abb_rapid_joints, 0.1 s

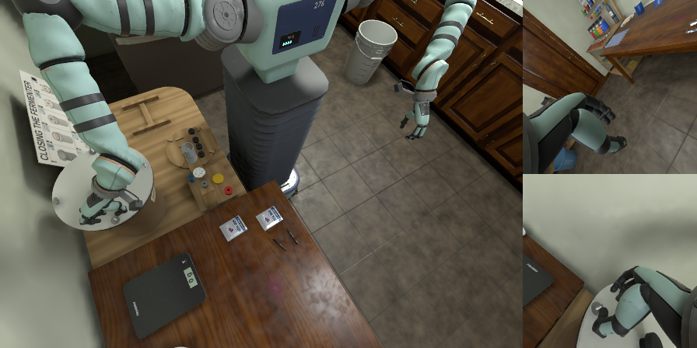R joints 47 116 -89 108 71 -65 145, 249 -667 251, 6 -5 -100, -8 -100 4, 19, tips 14 17 91, 14 62 91, 5 37 62. L joints 62 86 -87 125 49 -45 78, 411 288 223, 0 0 -100, -97 26 0, 32, tips 13 -17 104, 17 -61 105, 3 -62 105. Torso joints 356. Base. Camera 562 -452 868, -35 28 -90, 50 86 7
T_ROB_R: MoveAbsJ [46.7,115.6,-89.3,108.4,71.3,-64.6,144.7], vmax, fine, tool0;
T_ROB_R: g_MoveTo 19.4;
T_ROB_R: Set_thumb [14.1,17.1,90.6];
T_ROB_R: Set_index [13.9,61.7,91.3];
T_ROB_R: Set_middle [5.4,36.7,61.6];
T_ROB_L: MoveAbsJ [62.0,86.3,-87.4,125.1,49.3,-44.5,78.1], vmax, fine, tool0;
T_ROB_L: g_MoveTo 32.4;
T_ROB_L: Set_thumb [12.5,-16.7,104.4];
T_ROB_L: Set_index [17.5,-61.4,105.1];
T_ROB_L: Set_middle [3.3,-62.1,105.4];
Set_torso [355.5];
Set_base [0.0,0.0,0.0];

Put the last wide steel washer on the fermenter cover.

T_ROB_R: MoveAbsJ [46.6,116.4,-89.2,108.9,70.9,-63.8,143.5], vmax, fine, tool0;
T_ROB_R: g_MoveTo 19.3;
T_ROB_R: Set_thumb [14.0,17.1,90.6];
T_ROB_R: Set_index [14.1,61.9,91.3];
T_ROB_L: g_MoveTo 32.8;
T_ROB_L: Set_thumb [12.5,-16.4,103.7];
T_ROB_L: Set_index [17.4,-61.3,105.0];
T_ROB_L: Set_middle [3.3,-62.3,105.4];
Set_base [-0.1,0.0,0.0];
